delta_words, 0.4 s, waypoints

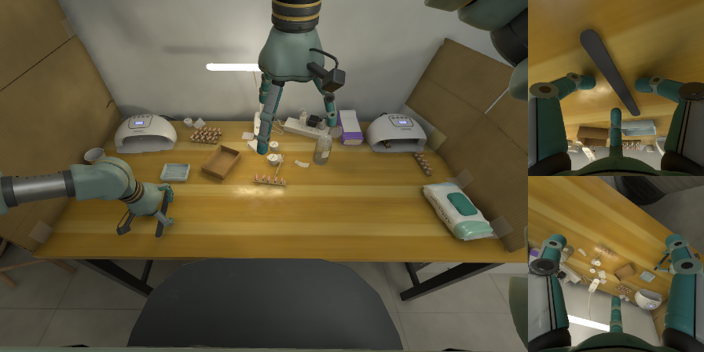R 40 256 336, 0 100 0, -100 0 1, 142, tips 0 -82 147, 71 41 147, -71 41 147. L -308 620 358, 13 97 22, -97 16 -16, 59, tips 0 37 135, 35 -20 139, -32 -18 139. Camera 632, 0 78 63, 100 0 0

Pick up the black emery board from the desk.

R right 0 L left 1 up 42 near 1 tipnear 12 cw 7 tipleft 8 close 1t500500503i499501499m500500500
